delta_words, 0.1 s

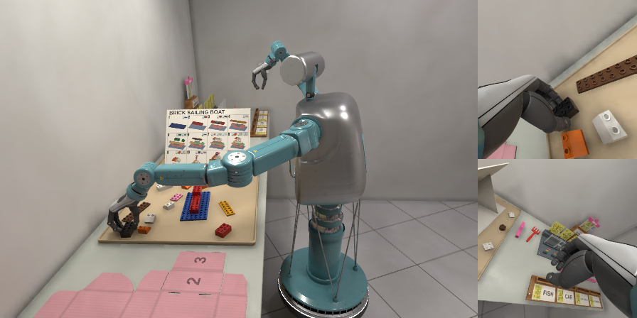R 104 293 1684, 0 100 0, -89 1 46, 16, tips 15 31 124, 21 63 125, 4 62 125. L -408 588 831, 0 100 0, 100 0 5, 29, tips 15 -24 124, 21 -67 126, 4 -68 125. Base. Camera 617, -2 40 92, 100 5 0

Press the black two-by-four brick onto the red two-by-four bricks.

R open 1t500500500i500501500m500501500 L right 0 close 1t499497499i500502499m500499500 B500500500
